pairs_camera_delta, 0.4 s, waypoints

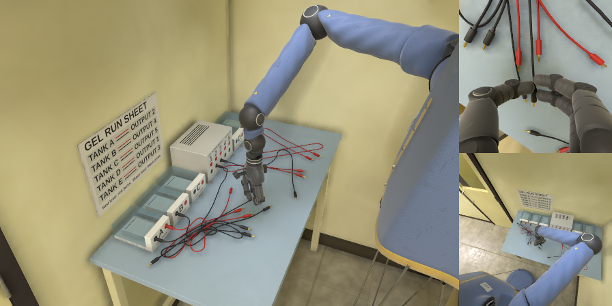R 95 182 1473, 2 84 55, -34 -51 79, 0, tips 0 -13 158, 15 6 160, -15 12 159. Base. Camera 1016, -2 -83 -55

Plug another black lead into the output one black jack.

position x=-2 y=-12 z=-4 rotation rx=-0.2 ry=+27.3 rz=+16.9 thumb thumb_x=+0 thumb_y=+4 thumb_z=-2 index index_x=+0 index_y=-2 index_z=-1 middle middle_x=+0 middle_y=-4 middle_z=-1 | base forward=+0 left=+0 turn_left=+0.0
